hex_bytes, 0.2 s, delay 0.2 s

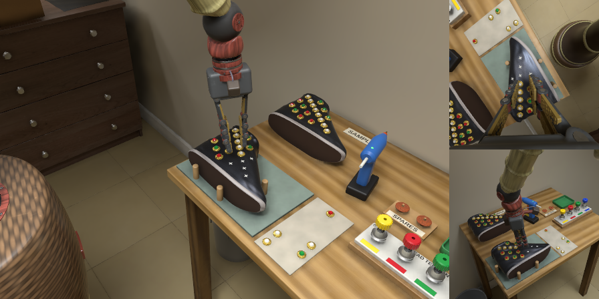R 25 552 721, 10 99 -12, -98 8 -17, 24. Camera 694, 0 63 78, 100 0 0

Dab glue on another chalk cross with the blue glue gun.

8675688888EAA23668838
